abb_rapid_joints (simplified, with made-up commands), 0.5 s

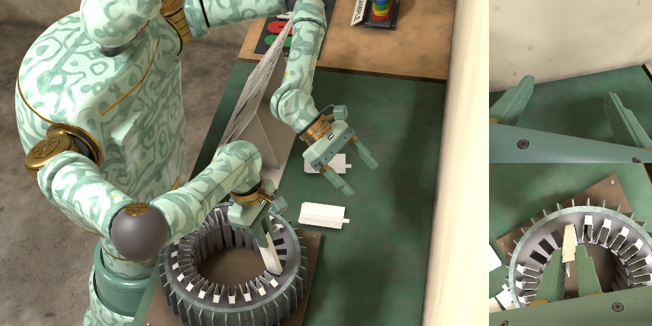R joints 117 33 -113 123 -121 86 -108, 427 -124 198, 24 -3 -97, -13 -99 0, 14. L joints 107 31 -112 115 51 -72 111, 571 66 236, 80 -22 -57, -29 -96 -4, 82. Torso joints 344. Base. Camera 824 -1024 1448, -30 63 -72, 93 37 -6
T_ROB_R: MoveAbsJ [116.6,33.0,-113.2,122.9,-121.2,85.7,-107.7], v10, fine, tool0;
T_ROB_R: g_MoveTo 14.1;
T_ROB_L: MoveAbsJ [106.9,30.7,-111.9,115.2,50.8,-72.0,110.9], v10, fine, tool0;
T_ROB_L: g_MoveTo 81.7;
Set_torso [344.3];
Set_base [0.0,0.0,0.0];

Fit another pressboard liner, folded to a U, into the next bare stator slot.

T_ROB_R: MoveAbsJ [113.9,32.6,-112.6,114.2,-112.3,85.2,-118.2], v80, fine, tool0;
T_ROB_R: g_MoveTo 11.5;
